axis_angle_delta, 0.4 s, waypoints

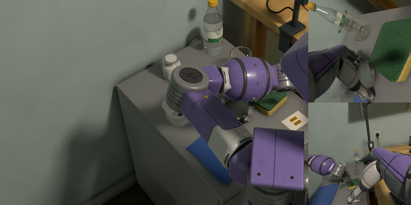R 508 -33 272, -17 74 -65, 86 43 27, 96, tips 15 -12 123, 21 106 124, 4 106 125, -13 107 122. L 565 292 21, -25 40 -88, -85 -53 0, 88, tips 19 12 122, 21 -90 125, 3 -91 126, -13 -119 114. Camera -449 241 1174, 64 19 -74, 18 -98 -10

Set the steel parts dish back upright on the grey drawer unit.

left position: 0.0 0.0 0.0; rotation: -0.30 -0.95 0.05 0.3; gripper: 9.2; thumb: 0.0 0.3 -0.1; index: 0.0 -0.3 0.0; middle: 0.0 -0.1 0.0; ring: 0.0 -0.2 -0.2
